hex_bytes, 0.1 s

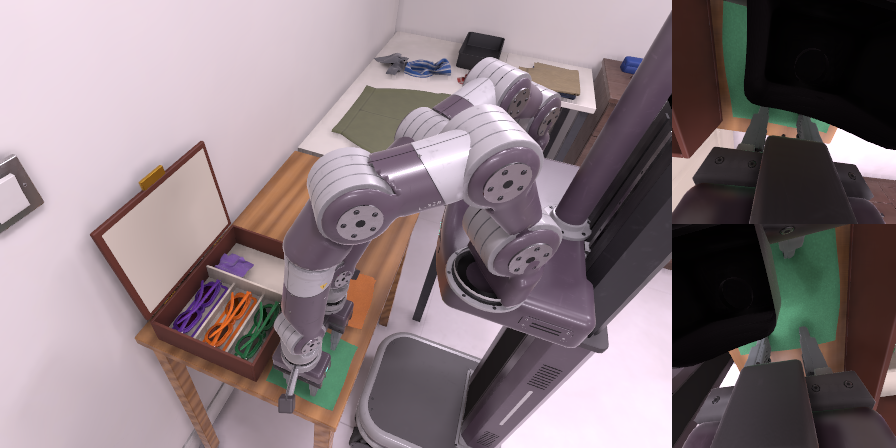R 15 794 454, -4 100 -6, -92 -1 40, 43. L -24 793 355, 2 100 6, 92 1 -39, 41. Base. Camera 813, 4 70 71, 100 -5 0

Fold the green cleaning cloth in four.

8007FD80D8008008008AC8007FD80E8008008008FB800800800
